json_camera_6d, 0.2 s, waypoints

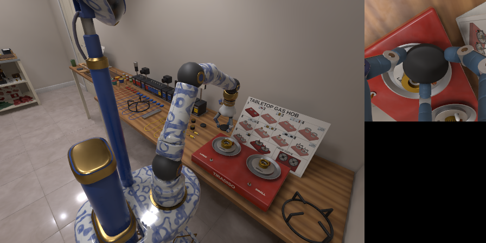R 246 29 1007, 0 82 57, 97 14 -19, 54, tips 0 -34 146, 31 18 146, -30 17 146. Base. Camera 731, 1 -83 -56
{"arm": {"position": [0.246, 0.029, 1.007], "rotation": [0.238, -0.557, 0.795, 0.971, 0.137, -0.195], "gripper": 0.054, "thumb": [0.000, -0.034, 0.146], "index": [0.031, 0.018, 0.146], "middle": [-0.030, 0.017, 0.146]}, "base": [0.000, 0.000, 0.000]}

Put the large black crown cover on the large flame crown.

{"arm": {"position": [0.248, 0.060, 0.961], "rotation": [0.244, -0.548, 0.800, 0.970, 0.144, -0.198], "gripper": 0.039, "thumb": [0.000, -0.023, 0.143], "index": [0.014, 0.008, 0.141], "middle": [-0.014, 0.008, 0.140]}, "base": [0.000, 0.000, 0.000]}
